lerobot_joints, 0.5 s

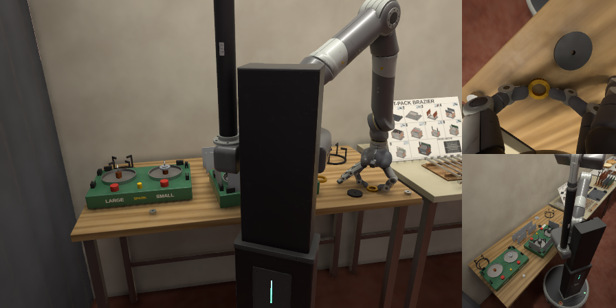R joints 40 51 7 114 -25 19 -98, 446 -259 11, 0 0 -100, 21 98 0, 35, tips 0 -31 158, 30 125 157, 0 28 160, -30 124 157. Torso joints 908. Base. Camera -921 -193 656, 87 35 -36, 36 -93 -3
{"j1.pos": 40.2, "j2.pos": 51.2, "j3.pos": 7.2, "j4.pos": 114.1, "j5.pos": -25.4, "j6.pos": 18.5, "j7.pos": -98.4, "grip.pos": 23, "thumb_x.pos": 0.0, "thumb_y.pos": -30.7, "thumb_z.pos": 158.4, "index_x.pos": 30.3, "index_y.pos": 124.8, "index_z.pos": 156.7, "middle_x.pos": 0.0, "middle_y.pos": 28.1, "middle_z.pos": 160.5, "ring_x.pos": -30.3, "ring_y.pos": 124.2, "ring_z.pos": 157.2, "t1.pos": 908.0, "forward.pos": 0.0, "left.pos": 0.0, "turn_left.pos": 0.0}

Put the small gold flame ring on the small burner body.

{"j1.pos": 40.4, "j2.pos": 50.3, "j3.pos": 7.4, "j4.pos": 114.4, "j5.pos": -25.4, "j6.pos": 19.1, "j7.pos": -98.6, "grip.pos": 13, "thumb_x.pos": 0.0, "thumb_y.pos": -22.7, "thumb_z.pos": 154.2, "index_x.pos": 30.3, "index_y.pos": 110.2, "index_z.pos": 168.3, "middle_x.pos": 0.0, "middle_y.pos": 13.8, "middle_z.pos": 154.1, "ring_x.pos": -30.3, "ring_y.pos": 109.7, "ring_z.pos": 168.8, "t1.pos": 908.0, "forward.pos": 0.0, "left.pos": 0.0, "turn_left.pos": 0.0}
